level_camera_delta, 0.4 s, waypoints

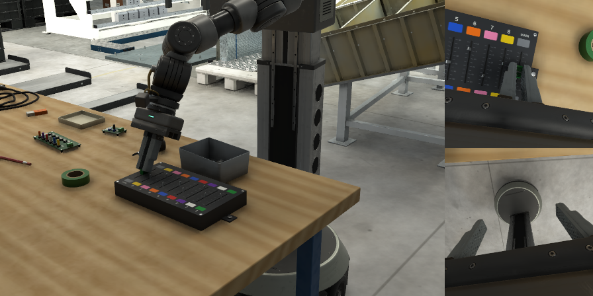R -98 190 1548, 0 100 0, -87 0 50, 110. L -178 482 1133, -30 88 -36, -76 0 65, 9. Camera 533, -1 36 93, 100 2 0

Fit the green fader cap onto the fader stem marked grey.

R500500500 L499499500500500500511
